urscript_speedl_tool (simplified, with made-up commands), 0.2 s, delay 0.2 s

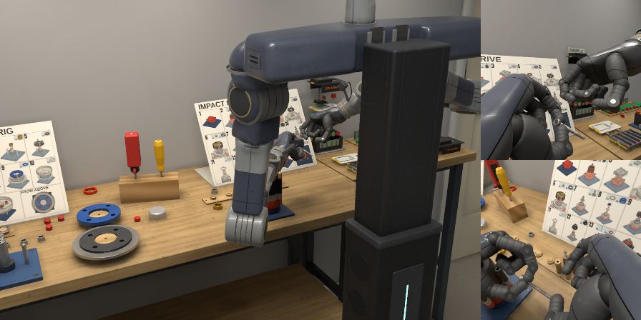R 209 559 1615, -44 76 -47, -71 2 70, 16, tips 17 26 107, 17 69 108, 6 43 74, -10 40 66, -21 39 59. L 179 574 1589, 65 49 58, 24 59 -77, 0, tips 18 -38 106, 20 -52 107, 7 -45 63, -10 -43 56, -22 -41 51. Base. Camera 743, -1 36 93, 100 2 0

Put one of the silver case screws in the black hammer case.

right: speedl(in_tool([0.021, 0.004, -0.051, 0.18, -0.35, -0.50]), a=5)
right: rq_move(213)
right: set_thumb([0.000, 0.000, 0.000])
right: set_index([0.000, 0.000, 0.000])
right: set_middle([0.000, 0.000, 0.000])
right: set_ring([0.000, 0.000, 0.000])
right: set_little([0.000, 0.000, 0.000])
left: speedl(in_tool([0.007, -0.009, -0.005, 0.00, 0.00, 0.00]), a=5)
left: rq_move(255)
left: set_thumb([0.000, 0.000, 0.000])
left: set_index([0.000, 0.000, 0.000])
left: set_middle([0.000, 0.000, 0.000])
left: set_ring([0.000, 0.000, 0.000])
left: set_little([0.000, 0.000, 0.000])
set_base([0.000, 0.000, 0.00])
